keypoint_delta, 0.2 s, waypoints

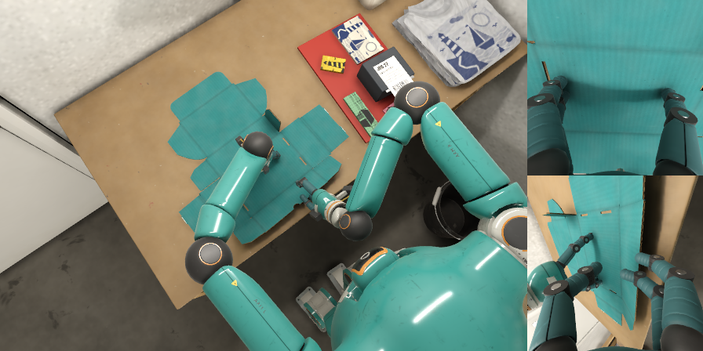R 115 1034 222, -40 77 50, 48 64 -60, 35, tips 0 -27 146, 12 36 147, -12 14 143. L -16 1096 298, -2 100 1, 78 0 63, 126, tips 0 76 145, 12 -74 146, -12 -75 146. Base. Camera 1112, 0 97 25, 100 0 0

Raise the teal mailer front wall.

R481493524503503497496496504t500500500i500478496m500512503 L500519497499501490509501501t500497501i500502502m500504502 B500500500
